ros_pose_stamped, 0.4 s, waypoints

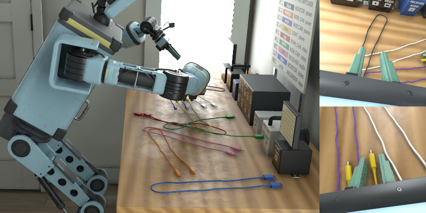R 511 161 16, -8 71 -70, 99 11 0, 25. L 480 415 147, 70 -13 -70, -16 -99 2, 30. Base. Camera 250 -1867 679, 6 94 -33, 100 -5 4
right_pose: {position: {x: 0.5110, y: 0.1606, z: 0.0156}, orientation: {x: -0.617, y: -0.686, z: -0.257, w: 0.289}}
right_gripper: {position: 0.0250}
left_pose: {position: {x: 0.4800, y: 0.4152, z: 0.1470}, orientation: {x: 0.918, y: -0.072, z: 0.387, w: 0.041}}
left_gripper: {position: 0.0299}
base: {forward: 0.0000, left: 0.0000, turn_left: 0.000}

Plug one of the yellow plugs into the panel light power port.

right_pose: {position: {x: 0.5109, y: 0.1606, z: 0.0146}, orientation: {x: -0.617, y: -0.686, z: -0.257, w: 0.288}}
right_gripper: {position: 0.0000}
left_pose: {position: {x: 0.4801, y: 0.4152, z: 0.1469}, orientation: {x: 0.919, y: -0.072, z: 0.387, w: 0.041}}
base: {forward: 0.0001, left: 0.0000, turn_left: 0.000}
